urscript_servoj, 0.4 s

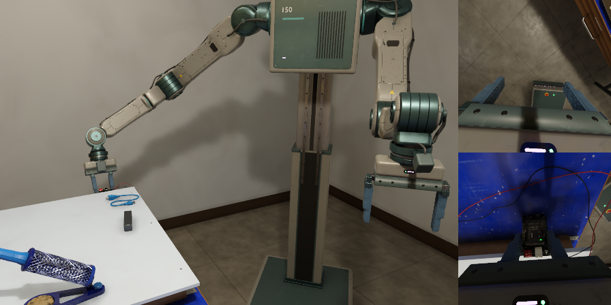R joints -6 53 51 89 -61 89, 378 -709 -14, 28 27 -92, -70 71 0, 45. L joints 44 0 63 0 -107 0, 724 239 192, 0 0 -100, 0 -100 0, 110. Torso joints 929. Camera 1426 121 524, -91 -30 -29, -31 95 -1
servoj([-0.0978, 0.9317, 0.8898, 1.5573, -1.0645, 1.5478]) # right
rq_move(151) # right
servoj([0.7745, 0.0011, 1.0921, 0.0003, -1.8657, -0.0003]) # left
rq_move(0) # left
set_torso([0.929])

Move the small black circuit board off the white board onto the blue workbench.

servoj([-0.0959, 0.9316, 0.8868, 1.5571, -1.0675, 1.5460]) # right
rq_move(116) # right
